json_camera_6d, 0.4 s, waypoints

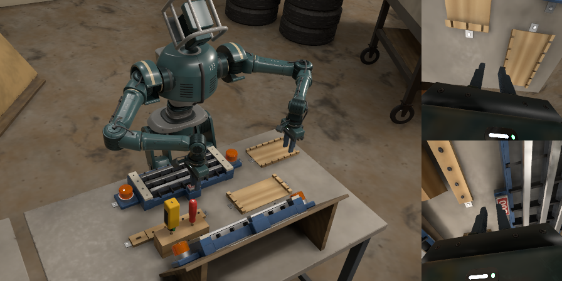R -61 176 1732, -6 79 62, -52 -55 65, 21. L 334 29 1897, -6 79 61, -43 -58 70, 30. Base. Camera 1296, 7 -79 -61
{"right": {"position": [-0.061, 0.176, 1.732], "rotation": [-0.854, 0.276, -0.442, -0.517, -0.554, 0.653], "gripper": 0.021}, "left": {"position": [0.334, 0.029, 1.897], "rotation": [-0.902, 0.218, -0.374, -0.428, -0.577, 0.696], "gripper": 0.030}, "base": [0.000, 0.000, 0.000]}

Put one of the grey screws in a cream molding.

{"right": {"position": [-0.044, 0.244, 1.689], "rotation": [-0.853, 0.274, -0.443, -0.517, -0.553, 0.653], "gripper": 0.021}, "left": {"position": [0.334, 0.029, 1.897], "rotation": [-0.902, 0.218, -0.374, -0.428, -0.577, 0.696], "gripper": 0.030}, "base": [0.000, 0.000, 0.000]}
